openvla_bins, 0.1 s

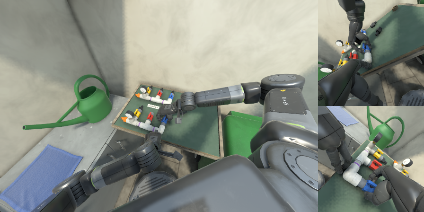R 32 88 653, 0 65 76, -93 -27 23, 26, tips 15 24 124, 24 65 125, 7 65 125, -11 43 56, -22 42 51. L -11 209 556, 0 65 76, -10 76 -64, 96, tips 15 12 123, 24 -105 125, 6 -106 125, -10 -40 66, -21 -39 60. Base. Head -20 49. Camera 598, 0 -65 -76

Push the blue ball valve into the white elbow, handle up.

127 130 127 128 128 128 28 128 128 128 128 128 128 128 128 128 128 128 128 128 128 128 128 128 128 128 128 128 255 128 128 128 128 128 128 128 128 128 128 128 128 128 128 128 128 128 128 128 128
